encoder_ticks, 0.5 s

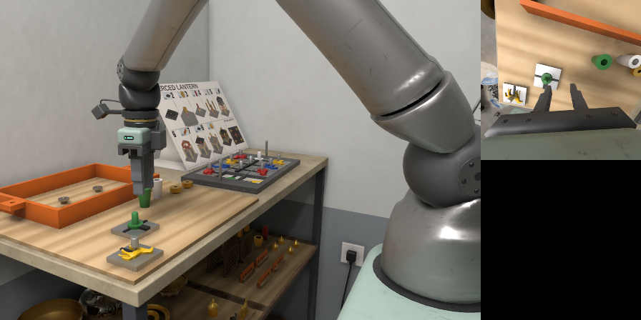R joints -31 38 -44 99 31 56 136, 570 -2 92, 1 0 -100, 33 -94 0, 36. Torso joints 477. Base. Camera 52 559 328, 46 -86 -24, -88 -47 1
1690,2482,1546,3171,2404,2684,3598,36,477,0,0,2048

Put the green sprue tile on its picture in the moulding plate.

1646,2481,1554,3189,2407,2670,3633,36,477,0,0,2048
